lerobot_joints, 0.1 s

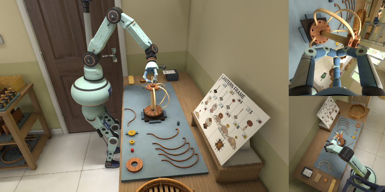R joints 12 25 111 -65 54 159, 424 -286 244, -7 -75 -66, -53 -53 66, 4, tips 0 -9 131, 7 2 131, -13 7 133. Torso joints 307. Base. Camera 314 -1455 851, 4 85 -52, 100 -7 -5
{"j1.pos": 12.3, "j2.pos": 25.3, "j3.pos": 111.2, "j4.pos": -64.7, "j5.pos": 54.3, "j6.pos": 159.3, "grip.pos": 3, "thumb_x.pos": 0.0, "thumb_y.pos": -8.8, "thumb_z.pos": 131.0, "index_x.pos": 6.6, "index_y.pos": 2.0, "index_z.pos": 131.1, "middle_x.pos": -12.6, "middle_y.pos": 6.7, "middle_z.pos": 132.5, "t1.pos": 307.1, "forward.pos": 0.0, "left.pos": 0.0, "turn_left.pos": 0.0}

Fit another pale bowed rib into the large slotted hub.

{"j1.pos": 12.3, "j2.pos": 25.6, "j3.pos": 111.3, "j4.pos": -64.9, "j5.pos": 54.1, "j6.pos": 159.7, "grip.pos": 0, "thumb_x.pos": 0.0, "thumb_y.pos": -2.6, "thumb_z.pos": 125.2, "index_x.pos": 1.6, "index_y.pos": 4.0, "index_z.pos": 130.3, "middle_x.pos": -1.4, "middle_y.pos": -0.4, "middle_z.pos": 124.3, "t1.pos": 307.1, "forward.pos": 0.0, "left.pos": -0.1, "turn_left.pos": 0.0}
